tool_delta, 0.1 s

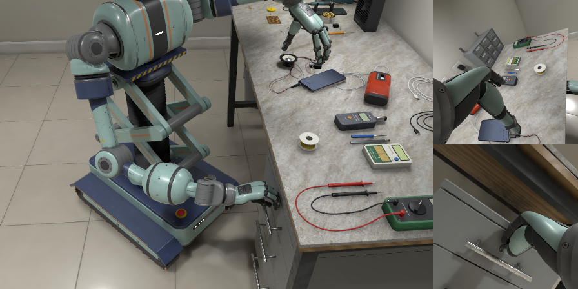R 183 913 781, 66 75 6, 75 -66 6, 4, tips 15 37 124, 21 56 125, 4 55 125, -12 57 121. L 253 517 994, 0 100 0, -77 0 64, 96, tips 15 12 123, 21 -106 124, 4 -106 125, -13 -107 122. Camera 975, 1 66 75, 100 -2 0

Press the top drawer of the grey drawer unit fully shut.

R500500501500500500501t500500499i500500500m500501501r500500500 L500500500
